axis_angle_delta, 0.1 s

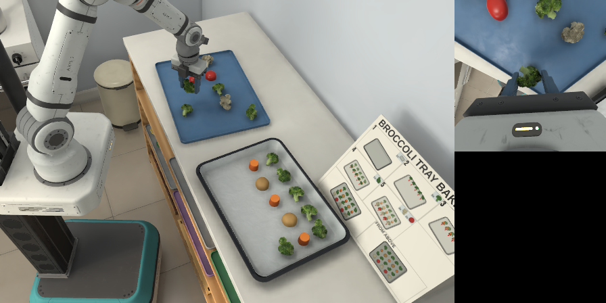R 416 332 102, -1 1 -100, 88 -47 -1, 47. Base. Camera 514 -705 1030, 3 63 -78, 100 0 4

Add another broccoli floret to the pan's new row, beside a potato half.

position: 2.8 -5.1 0.0; rotation: -0.19 -0.16 0.97 2.6; gripper: 4.3
base: 0.0 0.0 0.0
